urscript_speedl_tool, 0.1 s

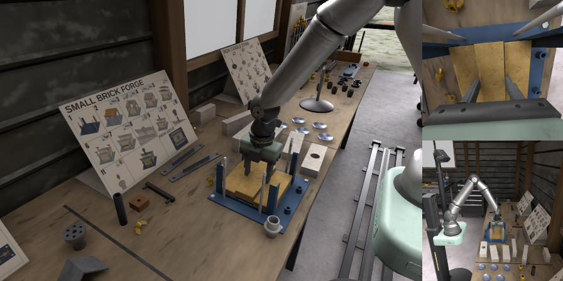R 141 505 632, 1 100 1, 83 0 -55, 56. Base. Camera 556, 0 52 86, 100 0 0

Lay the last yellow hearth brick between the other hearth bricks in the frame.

speedl(in_tool([-0.015, 0.005, -0.001, 0.00, 0.00, 0.00]), a=5)
rq_move(148)
set_base([0.000, 0.000, 0.00])
